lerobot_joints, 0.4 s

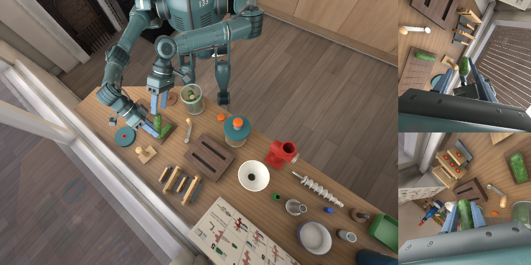R joints 86 19 -53 51 -97 82 84, 674 -110 245, 32 52 -79, -73 -39 -55, 29. L joints 111 6 -90 71 -102 67 143, 607 -79 315, 64 -27 -72, 70 -19 69, 54. Torso joints 408. Base. Camera 906 170 885, -33 -15 -93, -7 99 -14
{"right_j1.pos": 86.0, "right_j2.pos": 19.4, "right_j3.pos": -52.9, "right_j4.pos": 51.3, "right_j5.pos": -97.3, "right_j6.pos": 82.3, "right_j7.pos": 84.1, "right_grip.pos": 26, "left_j1.pos": 111.1, "left_j2.pos": 5.6, "left_j3.pos": -90.2, "left_j4.pos": 70.6, "left_j5.pos": -101.8, "left_j6.pos": 67.3, "left_j7.pos": 143.3, "left_grip.pos": 49, "t1.pos": 407.9, "forward.pos": 0.0, "left.pos": 0.0, "turn_left.pos": 0.0}

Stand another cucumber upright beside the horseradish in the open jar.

{"right_j1.pos": 86.0, "right_j2.pos": 19.4, "right_j3.pos": -52.9, "right_j4.pos": 51.3, "right_j5.pos": -97.4, "right_j6.pos": 82.3, "right_j7.pos": 84.2, "right_grip.pos": 23, "left_j1.pos": 109.0, "left_j2.pos": 4.6, "left_j3.pos": -90.6, "left_j4.pos": 67.9, "left_j5.pos": -102.3, "left_j6.pos": 65.2, "left_j7.pos": 141.6, "left_grip.pos": 42, "t1.pos": 407.9, "forward.pos": 0.2, "left.pos": 0.0, "turn_left.pos": 0.0}
